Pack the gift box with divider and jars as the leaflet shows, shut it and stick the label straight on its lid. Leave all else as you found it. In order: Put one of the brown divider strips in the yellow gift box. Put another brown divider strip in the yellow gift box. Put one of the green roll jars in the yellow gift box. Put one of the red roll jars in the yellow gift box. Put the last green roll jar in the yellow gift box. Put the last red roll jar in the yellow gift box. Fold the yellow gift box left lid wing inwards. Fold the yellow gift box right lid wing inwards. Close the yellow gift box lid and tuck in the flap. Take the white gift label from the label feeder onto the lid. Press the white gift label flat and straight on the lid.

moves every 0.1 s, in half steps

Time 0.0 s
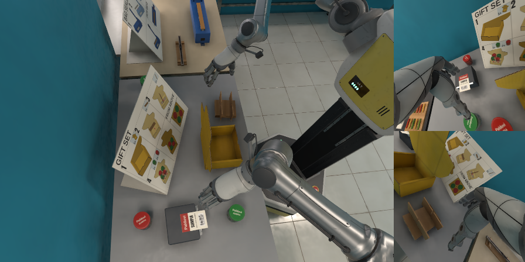C562 R536692419500600500411500455103t509490633i525612635m507613635r489613631e582591499 L528674291500600500590500545104t509510633i525388635m506387635r489387631e615616242

R502498498 L502498498
R502492500 L502492498
R502478500e498484500 L504478499e498482502
R504460499e498466500 L504460499e498464502
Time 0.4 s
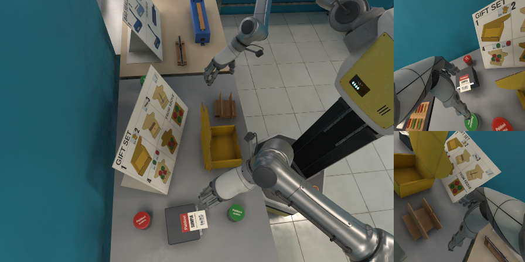C562 R536689419500600500411500455103t509490633i525612635m507613635r489613631e582589499 L528671291500600500590500545104t509510633i525388635m506387635r489387631e615615242

R504448499e498456500 L504448501e498454502
R504448499e498456500 L504450501e497456504
R502456500e494460499 L502456500e497458504
R502472498e492474498 L502472498e497470504
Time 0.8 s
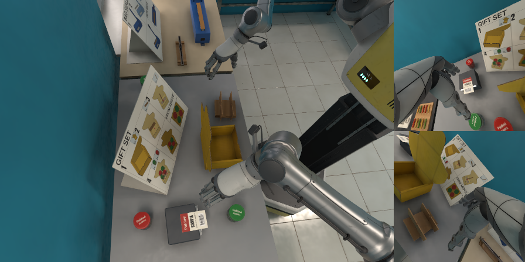C562 R536680419500600500411500455103t509490633i525612635m507613635r489613631e582580499 L528662292500600500590500544104t509510633i525388635m506387635r489387631e615605242

hold
hold
hold
hold
hold
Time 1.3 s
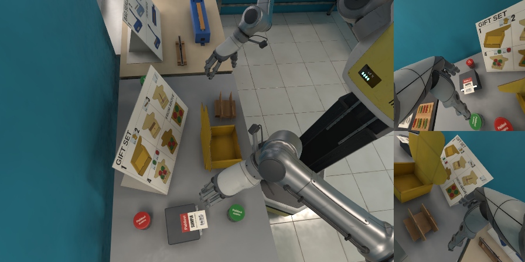C562 R536679419500600500411500455103t509490633i525612635m507613635r489613631e582578499 L528662291500600500590500545104t509510633i525388635m506387635r489387631e615604242

hold
L505500503504498501500
R502498500 L509506508510494500500
L516512513520490500500
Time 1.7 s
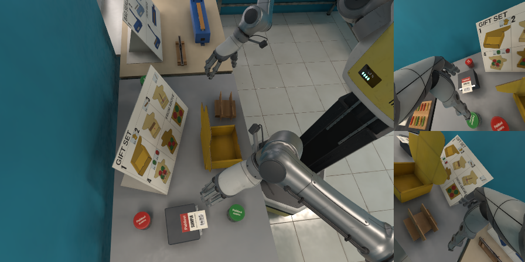C562 R536679419500600500411500455103t509490633i525612635m507613635r489613631e582578499 L529662293500600505588498547104t509510633i525388635m506387635r489387631e615605242

L523518519529484500500e514522491
L530522524537478499500e516520489
L534522531544474497500e521530488
L540524537552468494500e527540485
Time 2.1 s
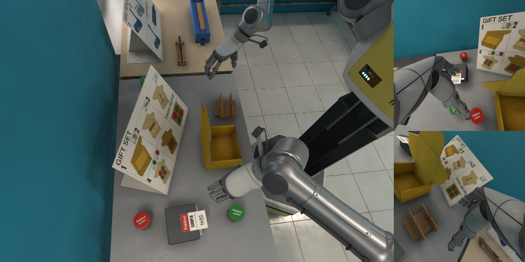C562 R536679419500600500411500455103t509490633i525612635m507613635r489613631e582578499 L534667300499595531580482558104t509510633i525388635m506387635r489387631e619609239

L543520541559460491500e532542484
L547518542566454487500e538544481
L549512542571448482500e545550480
L553506539576440477500e551552480
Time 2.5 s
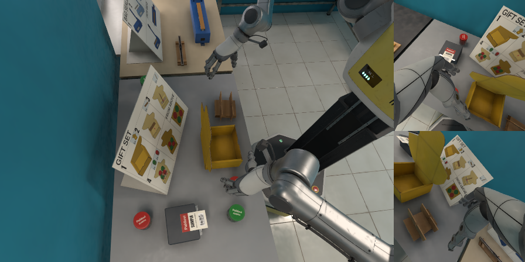C562 R536679419500600500411500455103t509490633i525612635m507613635r489613631e582578499 L543670310490572569554446564104t509510633i525388635m506387635r489387631e627618235

L554498535581434471500e559554479
L553492529585430464500e565556480
L553488523588426457500e571556482
L553484513590422447500e577554483
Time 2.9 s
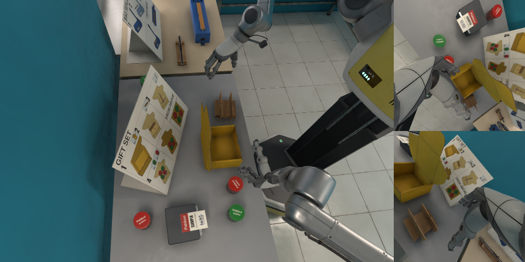C562 R536679419500600500411500455103t509490633i525612635m507613635r489613631e582578499 L552666317461530587505406534104t509510633i525388635m506387635r489387631e640629231

L553480502590420439500e582552486
L553480492591420433500e586550489
L552482484593420425500e591548492
L552484476596422417500e595544495
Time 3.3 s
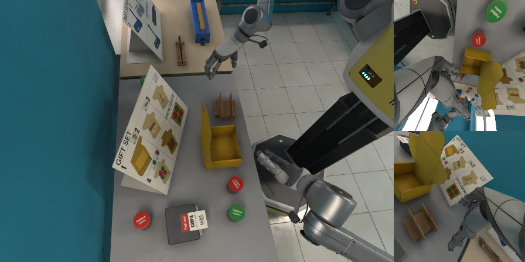C562 R536679419500600500411500455103t509490633i525612635m507613635r489613631e582578499 L560662314424510564458418462104t509510633i525388635m506387635r489387631e657638228

L553484470597424413500e596538497
L555488468596428409500e598534499
L556490464596432407500e597530503
L556492464599436406500e596524507
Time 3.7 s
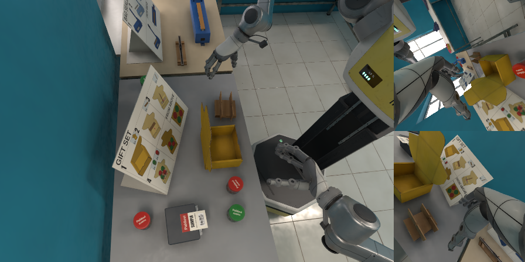C562 R536679419500600500411500455103t509490633i525612635m507613635r489613631e582578499 L571660306412534533463495407104t509510633i525388635m506387635r489387631e676643227

L556494464599442406500e596518509
L554492464598446408500e591512512
L550492465598450410500e587508513
L548492465595452413500e583504515
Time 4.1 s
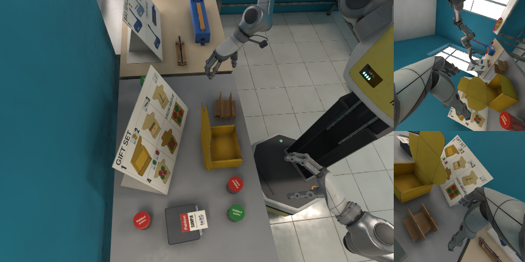C562 R536679419500600500411500455103t509490633i525612635m507613635r489613631e582578499 L582660299434564538520564426104t509510633i525388635m506387635r489387631e695644228

L544494466592456417500e579500514
L542494466591458422500e575496515
L537496467588462428500e568494516
L533498466583464433500e560490514
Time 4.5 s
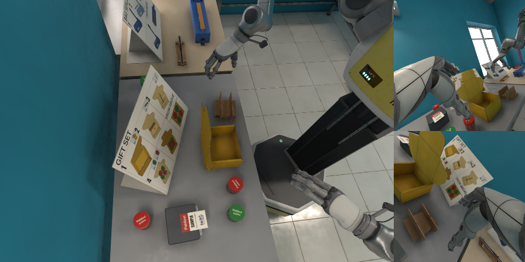C562 R536679419500600500411500455103t509490633i525612635m507613635r489613631e582578499 L591659293456563564572567484104t509510633i525388635m506387635r489387631e710643231

L529500467576466438500e555486513
L525502468568470444500
L522504470563472451500
L520506473555474458500
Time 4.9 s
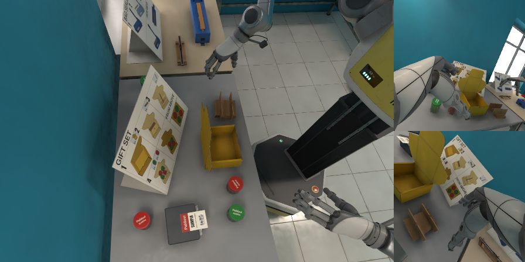C562 R536679419500600500411500455103t509490633i525612635m507613635r489613631e582578499 L595659287462543582591532526104t509510633i525388635m506387635r489387631e720639232

L517506477548478465500
L516506483538482471500
L513506486531486478500
L510504490522488484500
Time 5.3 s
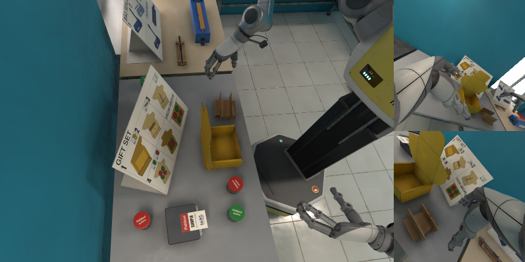C562 R536679419500600500411500455103t509490633i525612635m507613635r489613631e582578499 L598660284458528587591505542104t509510633i525388635m506387635r489387631e726636234

L505500493514492491500
hold
hold
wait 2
L504498501500500500500
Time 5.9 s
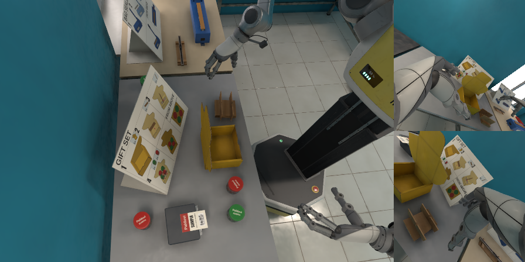C562 R536679419500600500411500455103t509490633i525612635m507613635r489613631e582578499 L598660283457526587590500544104t509510633i525388635m506387635r489387631e727636234

hold
L504498501
hold
hold
B500500498
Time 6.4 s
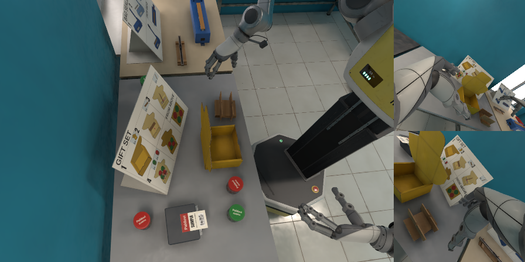C562 R536679419500600500411500455103t509490633i525612635m507613635r489613631e582578499 L598660283457526587590500544104t509510633i525388635m506387635r489387631e727636234

B503499488
B506496471
B509494454
B512492441
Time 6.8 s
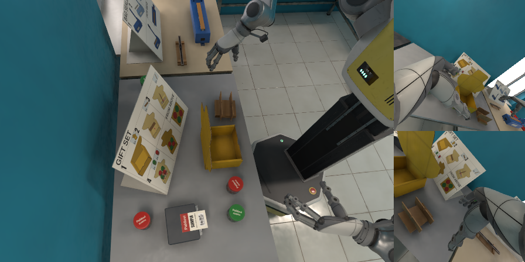C562 R538679428500600500407500462103t509490633i525612635m507613635r489613631e588579506 L590660289463525589593500538104t509510633i525388635m506387635r489387631e714636231

B514492434
B514491432
B512492436
B511493445
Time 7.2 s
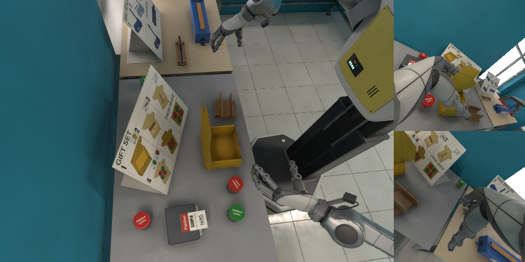C562 R544679457500600500402500482103t509490633i525612635m507613635r489613631e608578520 L567660310483526595598500518104t509510633i525388635m506387635r489387631e681636227

B508495460
B504497479
hold
hold
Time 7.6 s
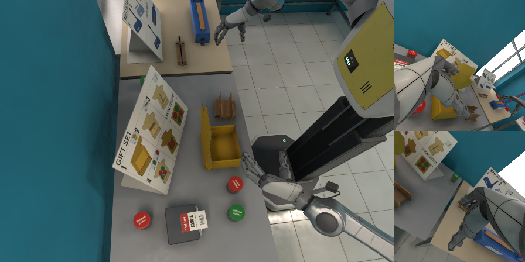C562 R547679464500600500401500487103t509490633i525612635m507613635r489613631e617578525 L562660316488526596599500513104t509510633i525388635m506387635r489387631e668636227

hold
hold
hold
hold
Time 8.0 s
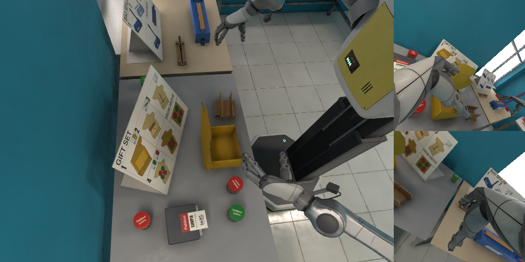C562 R547679464500600500401500487103t509490633i525612635m507613635r489613631e617578525 L562660316488526596599500513104t509510633i525388635m506387635r489387631e668636227

hold
hold
hold
Lr500504501
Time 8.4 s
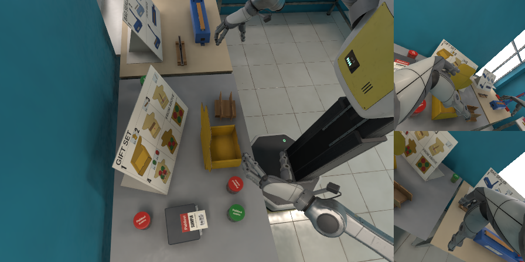C562 R547679464500600500401500487103t509490633i525612635m507613635r489613631e617578525 L562660316488526596599500513104t509510633i525388635m506387635r489387631e668636227

Lr499525499
Li501500500r499561478
Lr500562450
Lr502535445
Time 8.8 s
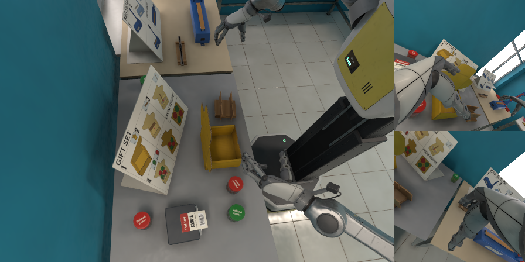C562 R547679464500600500401500487103t509490633i525612635m507613635r489613631e617578525 L562660316488526596599500513104t509510633i526388635m506387635r488455594e668636227

Lr501508465
Lr501499489
Lr500500497
hold
Rr500496501
Rr499475498
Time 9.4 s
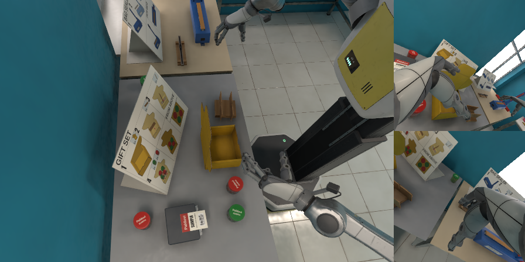C562 R547679464500600500401500487103t509490633i525612635m507613635r489612632e617578525 L562660316488526596599500513104t509510633i526388635m506387635r489456572e668636227

Ri501500500r499439478
Rr500439450
Rr502465446
Rr502492466
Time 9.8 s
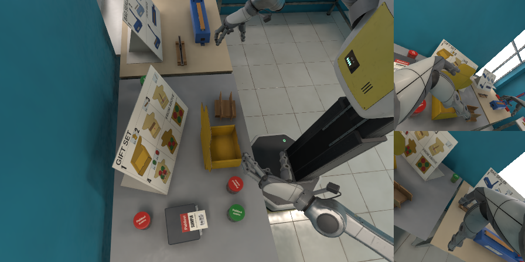C562 R547679464500600500401500487103t509490633i526612635m507613635r488544584e617578525 L562660316488526596599500513104t509510633i526388635m506387635r489456572e668636227

hold
Rr500500496
R499504496t501504501i500497501m500498500 L497506504t501496501i500503501m500502500
R487524481t501508501i500494501m500494500 L482526511t501492501i500507501m500506500
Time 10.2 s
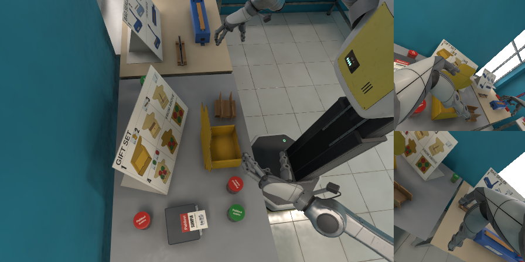C562 R547679464500600500401500487103t509490633i526612635m507613635r489544572e616579525 L562660316488526596599500513104t509510633i526388635m506387635r489456572e667636228

R477546461500502502500t502510500i500491500m500491500 L466542518t502490500i500509500m500509500
R475560434500504502500t502510500i500490499m500490500 L462548519t502490500i500510499m500510500
R481560413499504504500t502510500i500491499m500490500 L468540516t502490500i500509499m500510500
R490550398501504504500t502510500i500491500m500489500 L486522509t502490500i500509500m500511500
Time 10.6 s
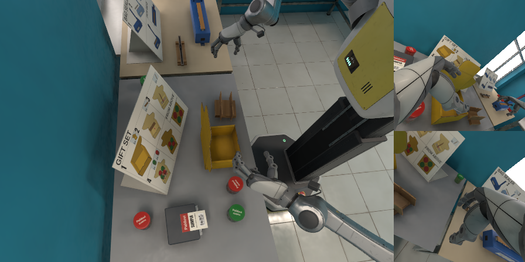C562 R542691452499600499401499489079t511504634i526598635m506600635r489544571e604597524 L554669319488525596599500512079t511496634i526402635m506400635r489456572e660645231

R497540391501504504500t502510500i500490500m500489500e415616454 Lt502490500i500510500m500511500
R501530384501504504500t502510500i500490500m500489500e415612444 Lt502490500i500511500m500511500
R499524384501504504500t502510500i500490500m500490500e418608432 Lt502490500i500511500m500510500
R495518383499504504500t502509500i500490500m500490500e422602421 Lt502491500i500510500m500511500
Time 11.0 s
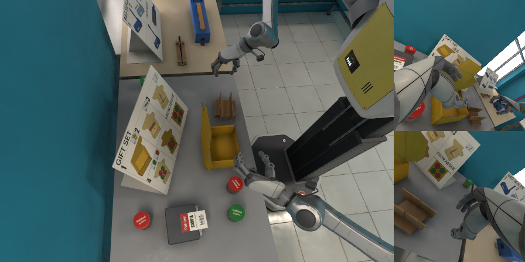C562 R541698429496600500400497492052t513517634i526586635m506586635r489544571e587620513 L554670320488526596599500513052t513483634i526415635m506414635r489456572e660646231

R491516390499504504500t501509500i500489500m500489500e427588416 L500498500t501491500i500510500m500511500
R491516411t501509500i500489500m500489500e444570425 Lt501491500i500511500m500511500
R496520438502502502500t501509500i500489500m500489500e462552443 Lt501491500i500511500m500510500
R500528469t501509500i500495500m500495500e484536466 Lt501491500i500505500m500505500
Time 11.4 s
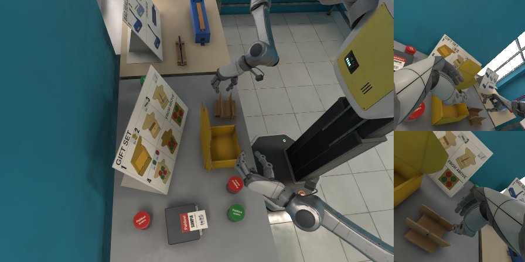C562 R539702410495600500400495495027t515528634i526572635m506572635r489544571e576635499 L554670320488526596599500513027t515472634i526429635m506428635r489456572e659646231

R502534490t500502500i500495500m500495500e499524485 Lt500497500i500504500m500505500
R502522502t500503500 Lt500497500
Rt500502499m500498499 Lt500498499m500502499r500500499
Rt500499500m500499500 Lt500501500m500501500
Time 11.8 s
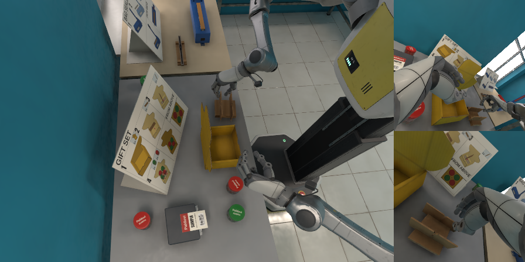C562 R539706409494600500400494495017t516533634i526567635m506567635r489544571e576638497 L554670320488526596599500513018t516467634i526433635m506433635r489456572e659646231

R502500500t500501500 Lt500501500
R502504500t500505499i499497499m500498499r500500499 Lt500494499i499503499m500503499r500500499
R502522500498500500500t500499500i499500500m501500500r501500500 Lt501487497i499506498m500506498r500500497
R502536500t500499500i500501500 Lt500502500i500499500m500499500r501500500
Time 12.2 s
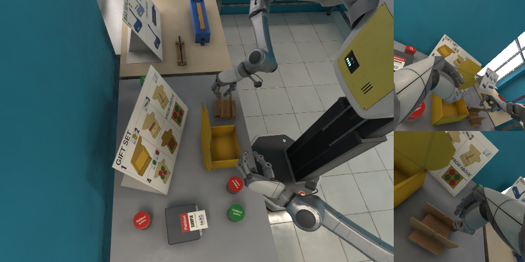C562 R539707409494600500400494495014t516535633i525565635m506566635r489544571e576639497 L554670320488526596599500513013t516464633i525435635m506435635r489456570e659646231

R502540502t500503500i500499500m500498500r500500499 Lt499505501
R502532502500500502500t501510498i500495499m499495498r499500497 Lt499506502i501497501r500500502
R502518502t500498501i500501500m500501500r499500500
Rt499496501r500500502
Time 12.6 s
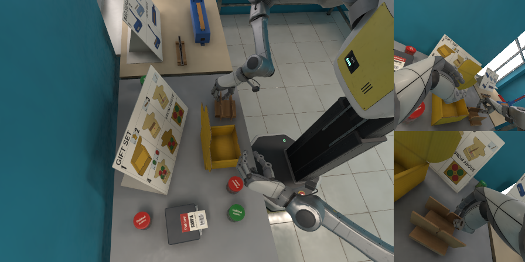C562 R539715409494600500400494495008t517539633i525563635m507564634r489544569e578643496 L554670320488526596599500513017t516466634i526433635m506433635r489456571e659646231

hold
Rt500501500i500498500m500498500
Rt501505500i500496500m500495500
Ri500496500
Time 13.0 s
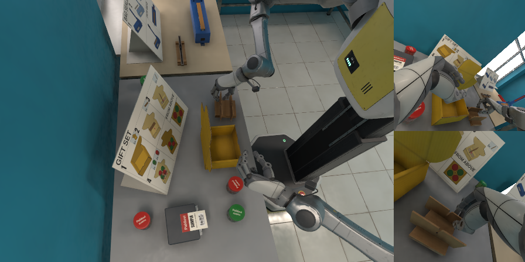C562 R539715409494600500400494495012t516536634i525564635m507564635r489544572e578643496 L554670320488526596599500513017t516466634i526434635m506433635r489456571e659646231

Rt501504500i500496500m500495500
Rt501504500i500496500m500495500
Ri500496500m500495500
Rt501504500i500495500m500495500
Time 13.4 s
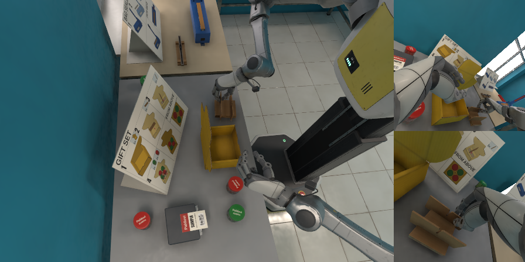C562 R539715409494600500400494495001t517541634i525560635m507558635r489544572e578643496 L554670320488526596599500513017t516466634i526434635m506433635r489456571e659646231

Rt500499500i500495500m499500500
Rt500504499i500499499m499499499r500500499
R502500500t501510496i499498498m499496497r500500497
Rt502516494i499496497m500493496
